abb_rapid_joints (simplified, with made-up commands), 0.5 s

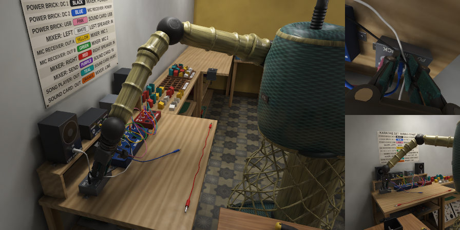R joints 107 0 41 76 99 50 -84, 896 68 73, 32 -14 -93, 40 92 0, 21. Torso joints 666. Base. Camera 736 912 762, -14 -87 -46, -99 15 2
MoveAbsJ [106.8,-0.1,40.6,75.9,99.2,49.6,-83.9], v10, fine, tool0;
g_MoveTo 21.5;
Set_torso [666.0];
Set_base [0.0,0.0,0.0];

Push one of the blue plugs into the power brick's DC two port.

MoveAbsJ [109.3,0.4,41.5,78.4,99.7,50.7,-83.2], v30, fine, tool0;
g_MoveTo 34.4;
Set_base [-0.1,0.0,0.0];
